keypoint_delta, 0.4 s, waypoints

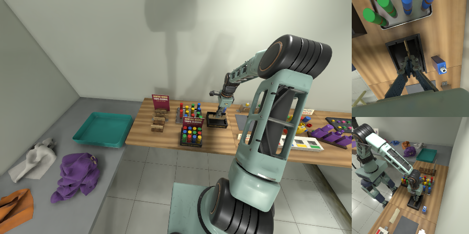R 294 613 546, 0 100 1, 11 -1 99, 2. Base. Camera 680, 0 76 65, 100 0 0

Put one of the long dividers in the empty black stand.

R501516500499500504497500496 B500500500
